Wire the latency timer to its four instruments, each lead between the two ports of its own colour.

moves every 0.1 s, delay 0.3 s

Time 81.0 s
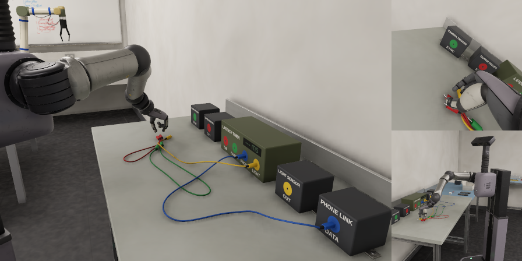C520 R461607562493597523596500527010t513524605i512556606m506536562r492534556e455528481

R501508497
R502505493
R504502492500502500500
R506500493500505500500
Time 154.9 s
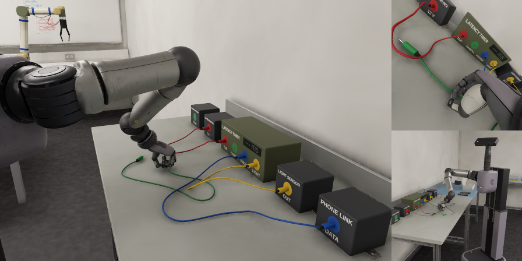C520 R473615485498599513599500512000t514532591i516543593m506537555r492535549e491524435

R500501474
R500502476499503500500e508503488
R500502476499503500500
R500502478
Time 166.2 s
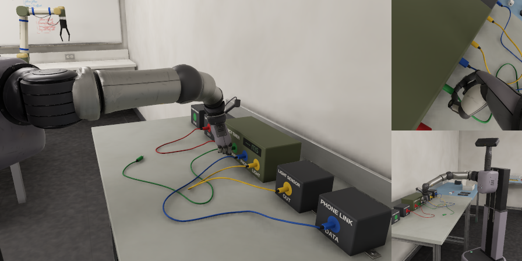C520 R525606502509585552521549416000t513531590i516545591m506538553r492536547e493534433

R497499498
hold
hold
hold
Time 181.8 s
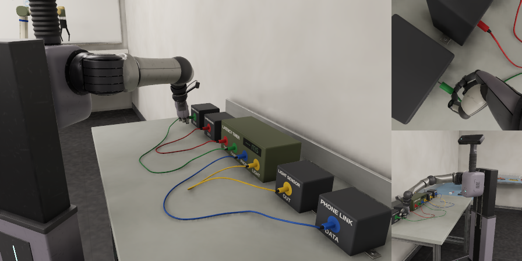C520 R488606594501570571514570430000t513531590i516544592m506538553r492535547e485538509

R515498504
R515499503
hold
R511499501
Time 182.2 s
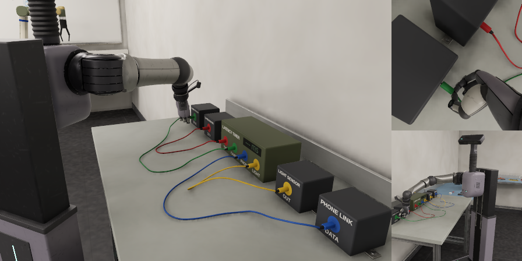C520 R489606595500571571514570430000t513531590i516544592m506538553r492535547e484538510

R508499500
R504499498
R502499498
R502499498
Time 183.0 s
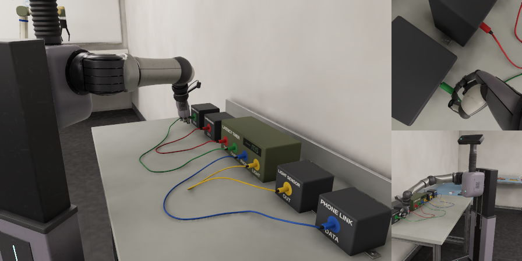C520 R489606594501570571514570430000t513531590i516544592m506538553r492535547e485538509

R504498500500499501500
R506498501500498502500
R508498502
R511499503500499501500
R513499504
R515499504
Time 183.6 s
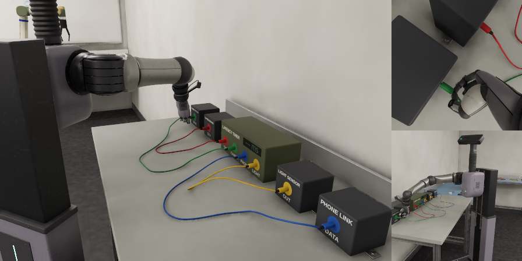C520 R489606594499570571514570430000t513531590i516544592m506538553r492535547e485538509

R517498504
R518498505
R518498505
R514499505
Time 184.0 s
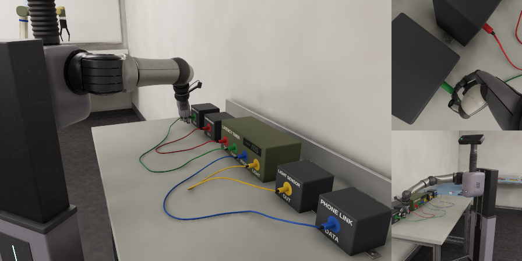C520 R489605595497571571514570430000t513532590i516545592m506538553r492535547e484539510

R514499505
R514501505
R514502504
R515502503
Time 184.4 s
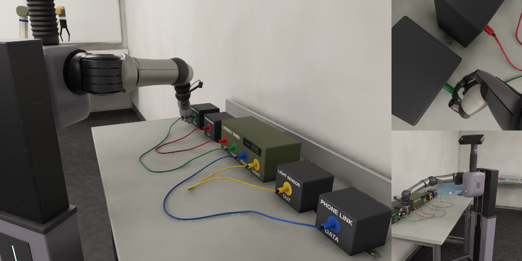C520 R490605595497571571514570430000t513533590i516546592m506538553r492535547e483539510

R515501502
R516500502
R515498502
hold
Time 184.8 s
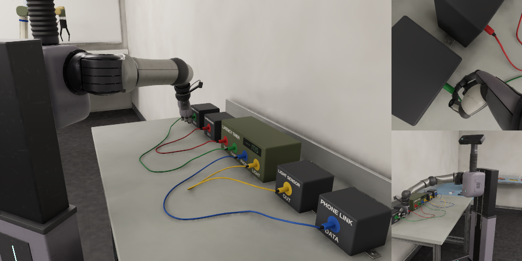C520 R490605595497571571514570430000t513533590i516546591m506538553r492535547e484539510

R512498502
R508498501
R503499500
R499500498
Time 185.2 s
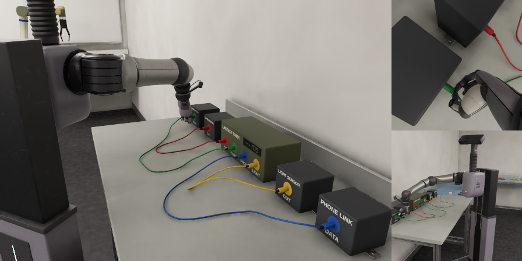C520 R490605595497571571514570430000t513533590i516546592m506538553r492535547e484539510

R498500498
hold
hold
hold
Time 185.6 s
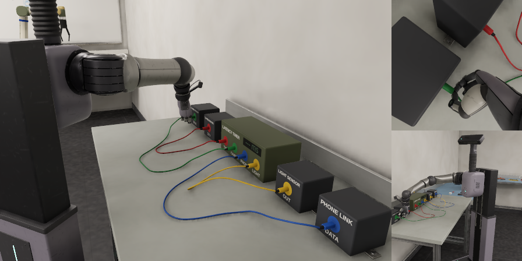C520 R490605595498570571513571430000t513532590i516545592m506538553r492535547e485538509

Rt502507497i501492496m500500499r499501499
Rt501504498i500494497
hold
hold
Ri501496498m500500501r500500501
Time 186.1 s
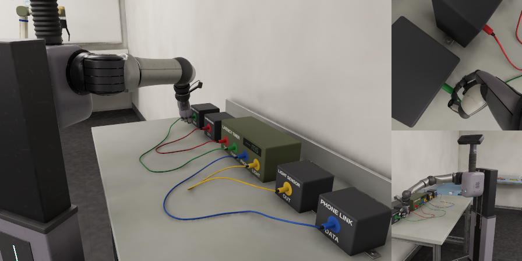C520 R490605594498570571514571430000t514531591i516544592m506538552r491536546e485538509

Rt501501499i500501499m500500502r501499504
Rt501496500i499507500m500499506r501499506
Rt501495500i499508500m500499508r500498508
Rt500495500i499508500
Rt500497500i500504500m500500504r500499503
Rt500499500i500501500m500500502
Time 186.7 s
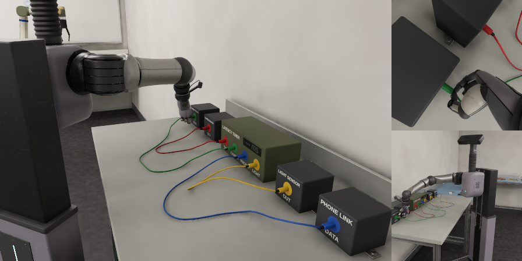C520 R489605595498570571514571430001t514529590i515548592m506537556r492535551e485538509

hold
R499496496
R500490490
R497481486
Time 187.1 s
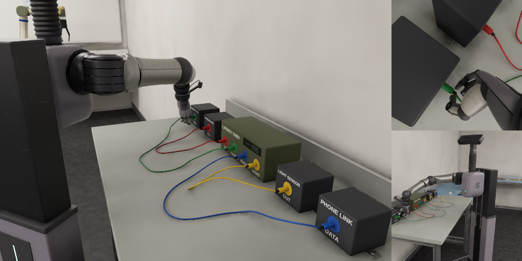C520 R489605595498570571514571430007t514525590i515554592m506536562r492534555e485538509

R490471484
R480463486
R470456489
R463454490t499492500i499508500
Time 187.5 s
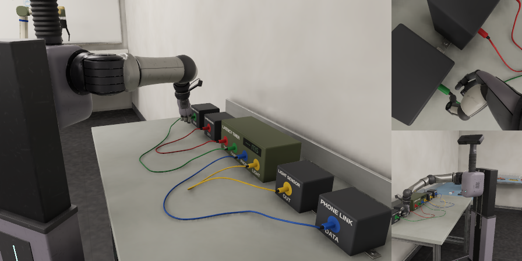C520 R489601591498570571514571431007t515525590i515553592m506536562r492534555e489534506

R457454488t498485501i498515500e502478497
R454456485t497487501
R452458483t498492500
R452460482
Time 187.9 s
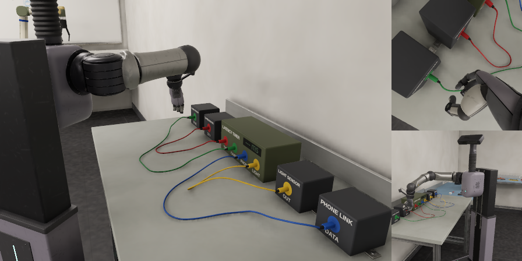C520 R478587588498570571514571431017t514519591i514561592m506536562r492534555e492526503

R452462482t500499499
R457467484t501500500
R465474487t501500500
R476482491
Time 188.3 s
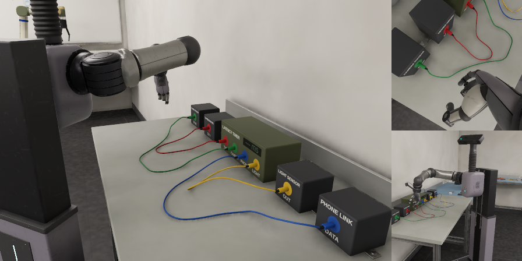C520 R463574582498570571514571431029t512511591i513568592m506536562r492534555e491519503

hold
hold
hold
hold
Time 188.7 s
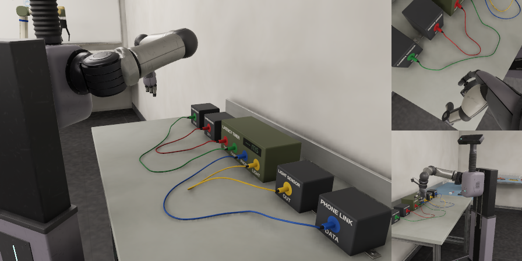C520 R454567579498570571514571430029t513511591i513568592m506536562r492534555e489515503

hold
hold
hold
hold
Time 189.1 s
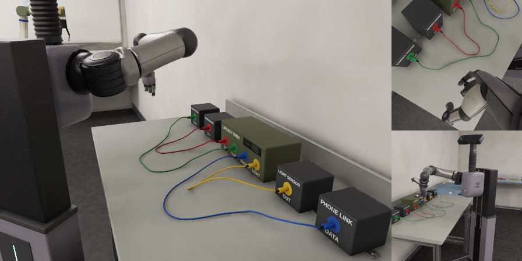C520 R454567579498570571514571430029t513511591i513568592m506536562r492534555e489515503

hold
hold
hold
hold
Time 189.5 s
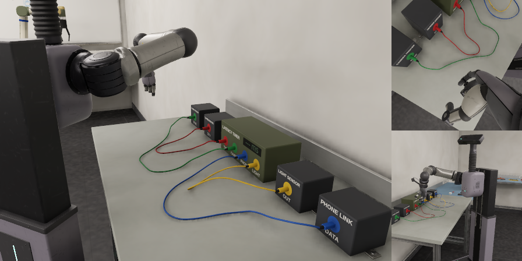C520 R454567579498570571514571430029t513511591i513568592m506536562r492534555e489515503

done
